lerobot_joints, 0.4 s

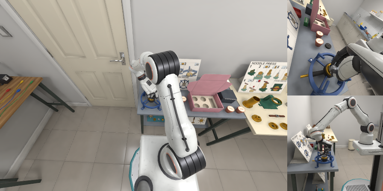R joints -24 42 90 -50 102 128, 540 115 100, -2 -5 -100, -60 -80 5, 17, tips 20 48 177, 33 85 177, 9 87 177, -14 61 79, -31 59 72. Torso joints 573. Base. Camera 15 162 829, 58 3 -81, 5 -100 0
{"j1.pos": -24.1, "j2.pos": 42.2, "j3.pos": 89.6, "j4.pos": -50.2, "j5.pos": 101.7, "j6.pos": 127.8, "grip.pos": 13, "thumb_x.pos": 20.1, "thumb_y.pos": 47.5, "thumb_z.pos": 176.5, "index_x.pos": 32.8, "index_y.pos": 84.9, "index_z.pos": 177.3, "middle_x.pos": 8.6, "middle_y.pos": 87.2, "middle_z.pos": 177.1, "ring_x.pos": -14.4, "ring_y.pos": 61.3, "ring_z.pos": 79.4, "little_x.pos": -31.2, "little_y.pos": 59.3, "little_z.pos": 72.2, "t1.pos": 572.8, "forward.pos": 0.0, "left.pos": 0.0, "turn_left.pos": 0.0}

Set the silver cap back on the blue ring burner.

{"j1.pos": -13.0, "j2.pos": 47.4, "j3.pos": 80.6, "j4.pos": -30.7, "j5.pos": 111.4, "j6.pos": 151.6, "grip.pos": 1, "thumb_x.pos": 24.0, "thumb_y.pos": 69.4, "thumb_z.pos": 169.5, "index_x.pos": 32.2, "index_y.pos": 76.6, "index_z.pos": 174.3, "middle_x.pos": 8.3, "middle_y.pos": 80.1, "middle_z.pos": 174.2, "ring_x.pos": -14.6, "ring_y.pos": 61.7, "ring_z.pos": 79.1, "little_x.pos": -30.5, "little_y.pos": 59.2, "little_z.pos": 72.2, "t1.pos": 572.7, "forward.pos": -0.1, "left.pos": 0.1, "turn_left.pos": 0.0}
